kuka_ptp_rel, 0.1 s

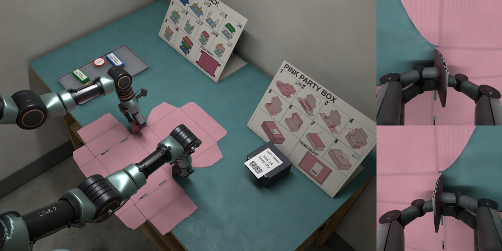R joints 50 -7 37 7 -82 94, 663 -118 43, 6 20 -98, 1 -98 -20, 0, tips 0 -9 129, 12 7 131, -12 7 130. L joints 48 -6 40 7 -83 94, 661 132 42, 7 -20 -98, 0 -98 20, 0, tips 0 10 129, 12 -7 130, -12 -8 130. Torso joints 755. Base. Camera 211 -714 1231, 40 48 -79, 77 -64 0

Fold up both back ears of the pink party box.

R: PTP_REL {A1 0.11, A2 0.00, A3 -0.23, A4 0.01, A5 0.10, A6 0.00}
R: SET_thumb({thumb_x 0.0, thumb_y -1.3, thumb_z 1.6})
R: SET_index({index_x 0.0, index_y -1.5, index_z -2.0})
R: SET_middle({middle_x 0.0, middle_y 0.7, middle_z 1.2})
L: PTP_REL {A1 0.09, A2 0.01, A3 -0.19, A4 0.02, A5 0.08, A6 -0.01}
L: GRIP(6.0)
L: SET_thumb({thumb_x 0.0, thumb_y 11.0, thumb_z 10.0})
L: SET_index({index_x 0.0, index_y -15.0, index_z 12.0})
L: SET_middle({middle_x 0.0, middle_y -15.0, middle_z 11.0})
